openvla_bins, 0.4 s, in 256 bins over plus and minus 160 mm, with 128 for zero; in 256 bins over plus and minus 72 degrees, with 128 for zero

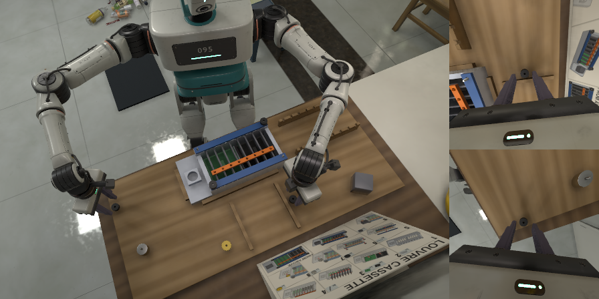R -385 186 994, 7 44 90, -12 90 -43, 44. L 228 149 964, 7 44 89, 40 81 -43, 45. Base. Camera 1006, -7 -44 -89

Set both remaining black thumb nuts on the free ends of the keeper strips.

131 135 146 128 128 128 87 129 138 144 129 129 128 89 128 128 128
